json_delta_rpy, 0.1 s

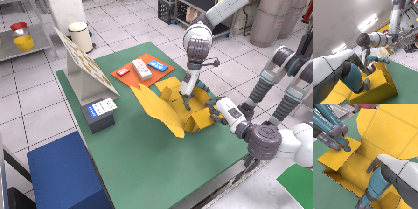R 561 -90 42, -39 16 -91, 92 7 -38, 82, tips 20 -20 150, 21 110 155, 8 55 89. L 599 39 108, 2 -66 -75, -1 75 -66, 12, tips 23 -39 148, 22 -88 155, 9 -54 93. Base. Camera 1068 398 731, -35 -60 -72, -86 52 -1

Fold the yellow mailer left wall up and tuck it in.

{"right": {"grip": 0.56}, "left": {"grip": 0.38}}
